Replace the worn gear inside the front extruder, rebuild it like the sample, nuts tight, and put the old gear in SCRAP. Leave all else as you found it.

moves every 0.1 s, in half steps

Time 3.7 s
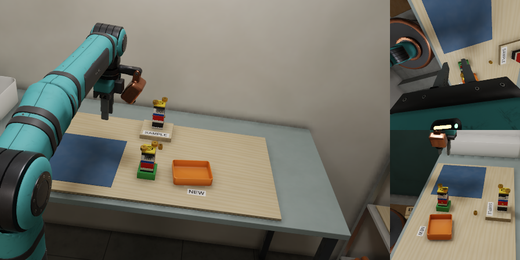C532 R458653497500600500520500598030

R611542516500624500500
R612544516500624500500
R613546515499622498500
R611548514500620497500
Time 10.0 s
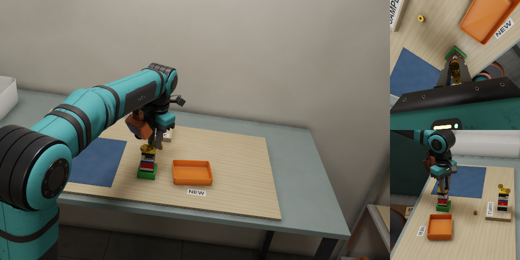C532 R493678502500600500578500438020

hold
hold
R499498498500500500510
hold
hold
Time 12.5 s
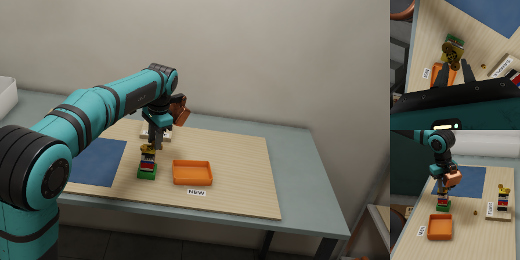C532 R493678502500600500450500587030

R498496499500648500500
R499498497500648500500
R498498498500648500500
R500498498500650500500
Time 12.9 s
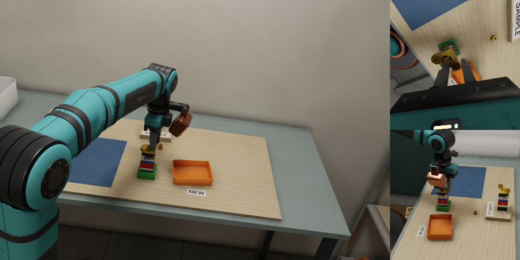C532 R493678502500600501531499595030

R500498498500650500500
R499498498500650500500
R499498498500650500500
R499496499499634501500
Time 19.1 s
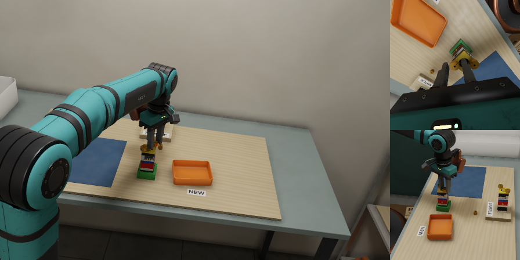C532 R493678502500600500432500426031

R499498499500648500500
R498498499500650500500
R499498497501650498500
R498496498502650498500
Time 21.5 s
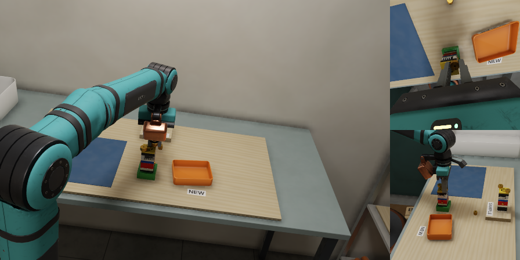C532 R493678502500600500600500502020

hold
R498498498500498500500
R498496498500484500500
R498496498500462500500
R498496498500424500500
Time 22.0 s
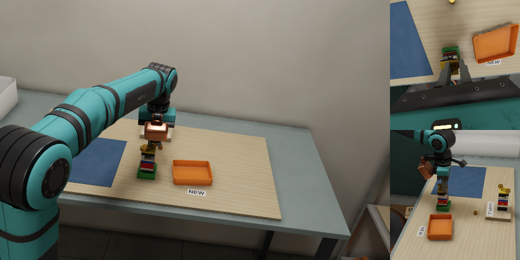C532 R493678502500600500600500509020

R498496498500390500500
R498496498500366500500
R498496499500354500500
R498496499500350500500
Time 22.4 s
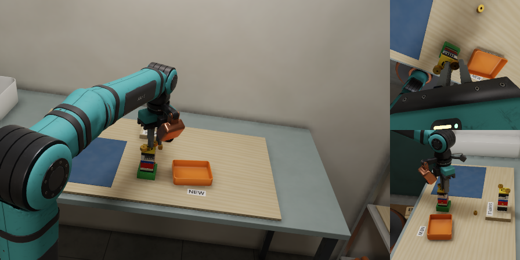C532 R493678502501600500573500569020

R499496499500350500500
R499498498500350500500
R499498498500350500500
R498498498500350500500
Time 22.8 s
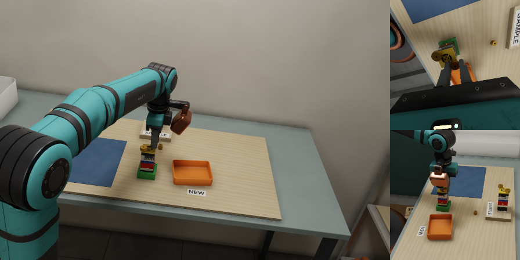C532 R493678502501600500497500600020

R498498498500350500500
R499498498500350502500
R499498497499352502500
R500498497499352502500
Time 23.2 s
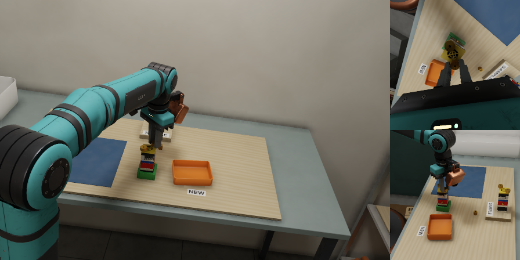C532 R493678502501600500431500572020

R497498497500352500500
R498498496500350500500
R497498497500350500500
R498498498498350500500
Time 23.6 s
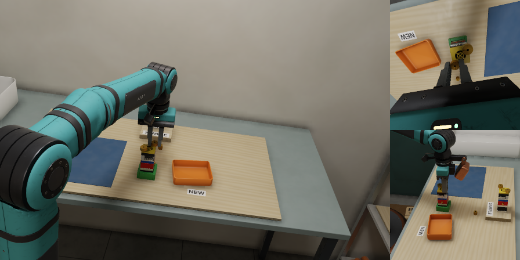C532 R493678502501600500401501487020

R498498498498350500500
R499498497497350501500
R499498497499350502500
R500498497499352501500
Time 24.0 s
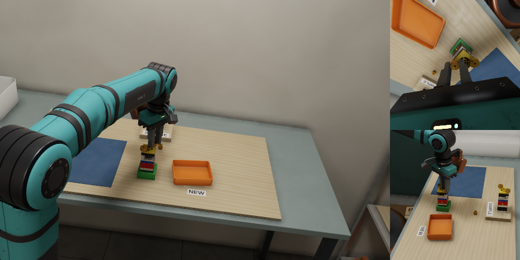C532 R493678502500600500443500418020

R499498498500352500500
R499498498500350500500
R500498498500350500500
R500498498500350500500
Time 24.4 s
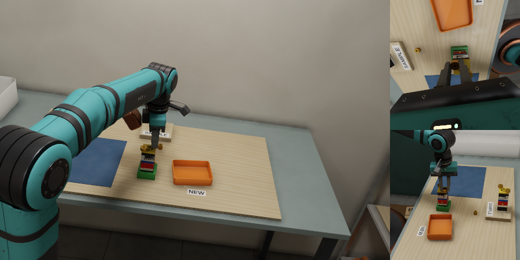C532 R493678502500600500523500403020

R499498498500358500500
R499498497500398500500
R498498499500442500500
hold
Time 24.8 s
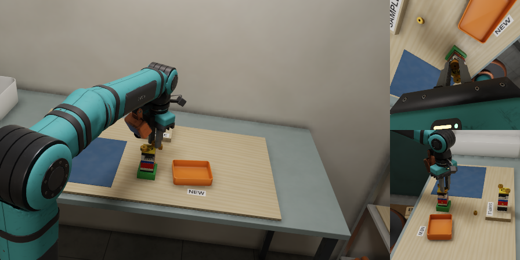C532 R493678502500600500577500436020

hold
hold
hold
R499498498500500500510
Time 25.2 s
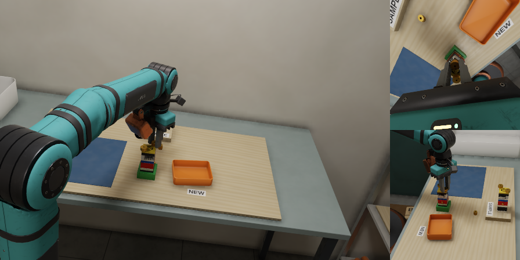C532 R493678502500600500578500438021

hold
hold
hold
R500496497500526500500
R500496497500570500500
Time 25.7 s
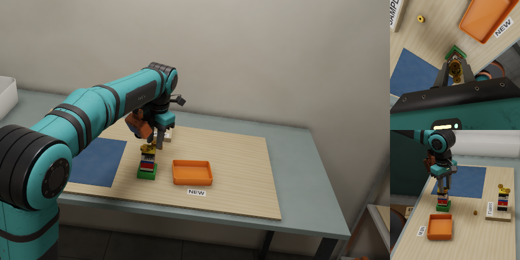C532 R493678502500600500574500433030

R499498498500612500500
R499498499500638500500
R498498499500646500500
R499498497500650500500
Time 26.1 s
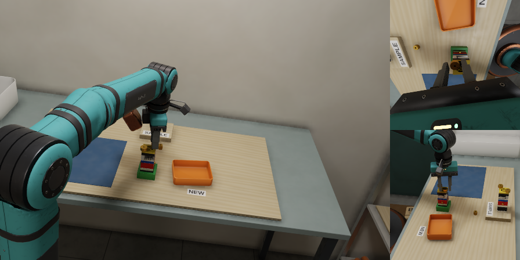C532 R493678502500600500510500400030

R500498498500650500500
R500498498502650500500
R500498498502648500500
R499498498502648499500
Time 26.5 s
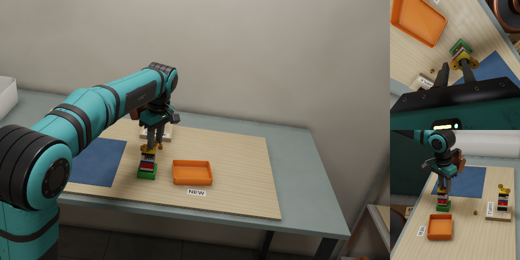C532 R493678502500600500433500426030

R499498498500650500500
R499498499500650500500
R498496499500650500500
R499496497501648498500
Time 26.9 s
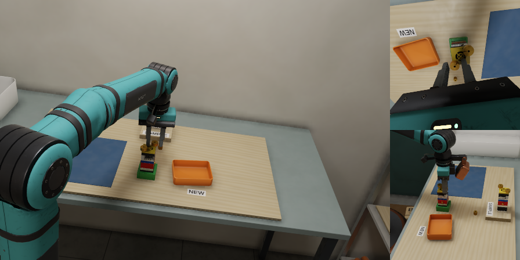C532 R493678502500600500400500501030

R500496498500650498500
R500498498500650500500
R499498498500650500500
R499498498500648500500
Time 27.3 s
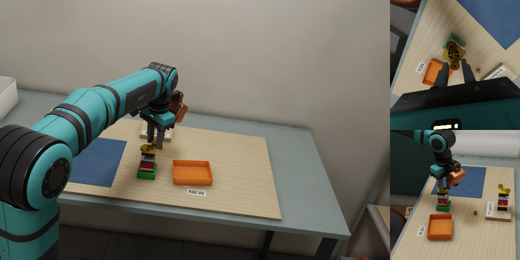C532 R493678502500600500434500575030

R499498499501648499500
R498498499501650498500
R499498497501650498500
R498498498500650500500
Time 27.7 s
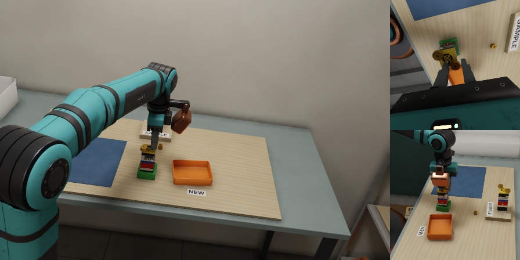C532 R493678502500600500511500599030

R500498498500648500500
R500498498500648500500
R499498498500650500500
R499498498500650500500
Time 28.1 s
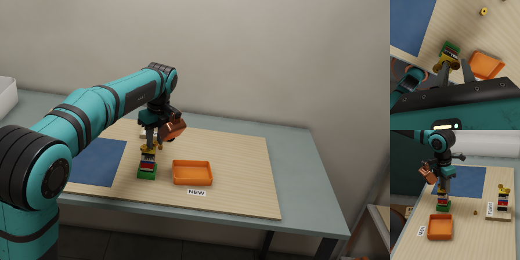C532 R493678502500600500581500559030

R499496499500634500500
R498496499500604500500
R501496498500568500500
hold
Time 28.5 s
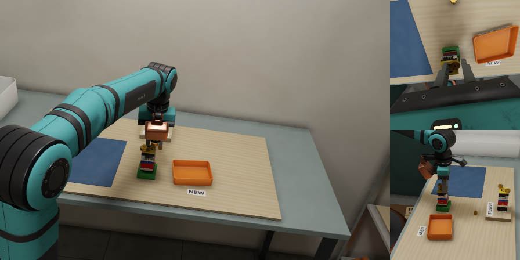C532 R493677502500600500600500505030

R500498498
hold
R498498498502500500470
hold
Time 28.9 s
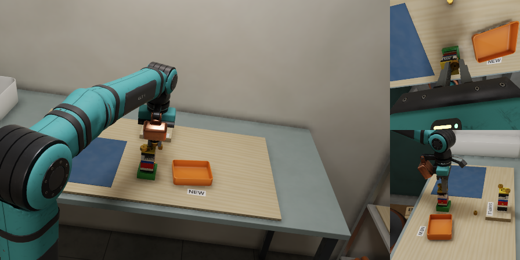C532 R493678502500600500600500502020

hold
R498498498500500500500
R498496498500492500500
R498496498500476500500
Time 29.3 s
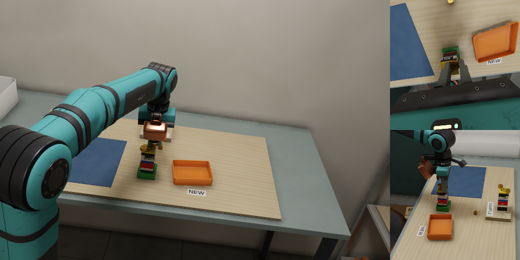C532 R493678502500600500600500504020

R500496498500444500500
R500496498500406500500
R500496498500376500500
R498496499500358500500
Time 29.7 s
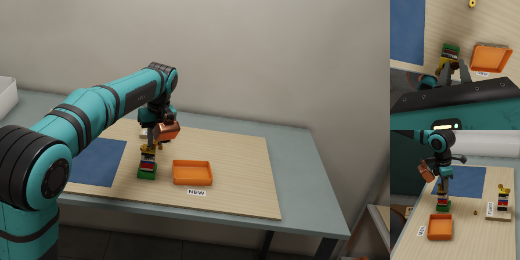C532 R493678502500600500585500553020

R498496499500352500500
R498496499500352500500
R499496498500352500500
R499496498500352500500
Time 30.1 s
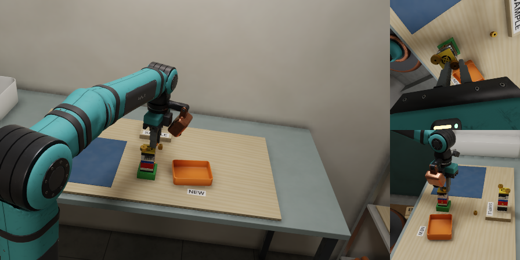C532 R493677502500600500519500598020

R498496499500350500500
R498496498500350500500
R498496498500350500500
R499496497500350500500
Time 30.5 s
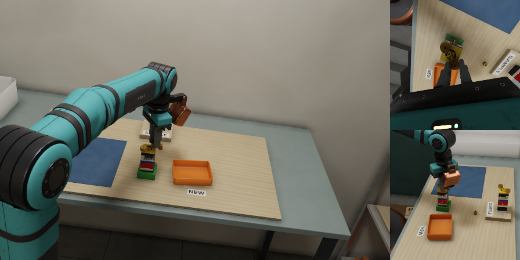C532 R493677502501600500439501579020

R499498497499350502500
R498498496499350501500
R498498497498350501500
R498498496500352500500
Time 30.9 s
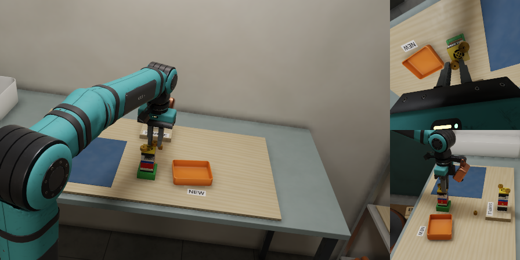C532 R493677502501600500402501518020

R498498498500352500500
R498498498500352502500
R499498498498350501500
R499498497499350502500
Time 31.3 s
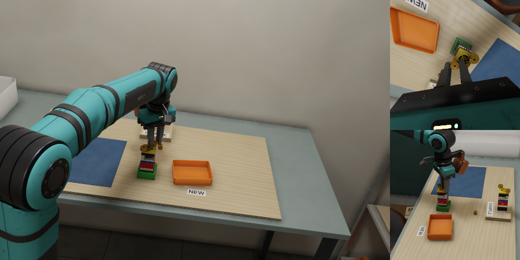C532 R493677502500600500427500432020

R500498497500350500500
R500498497500350500500
R499498498499350498500
R499498498498350499500
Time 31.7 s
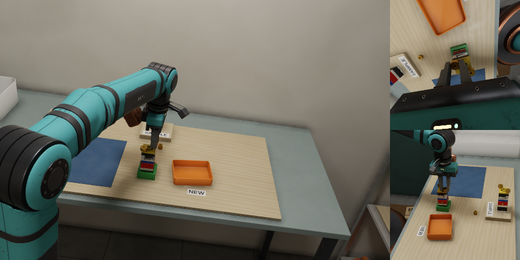C532 R493677502500600501502501400020

R500498498498350500500
R498498498498350500500
R499498497500376500500
R499498497500420500500
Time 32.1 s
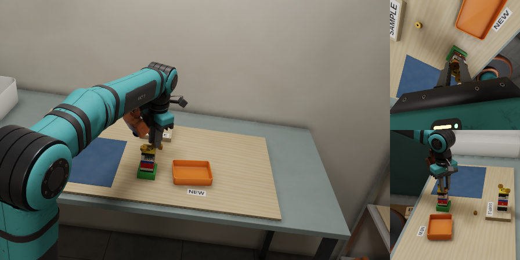C532 R493677502500600500572500431020

hold
R499498499
hold
hold
